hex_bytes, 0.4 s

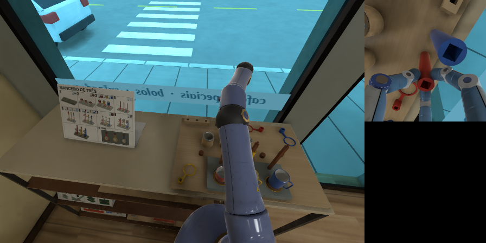R 273 580 633, 0 100 0, 22 0 98, 20, tips 0 -17 146, 16 9 146, -16 9 146. Base. Camera 698, 0 72 70, 100 0 0

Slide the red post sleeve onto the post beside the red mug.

8027FA699800800800F7980081F7F67CC7E77E582C7E27D7800800800
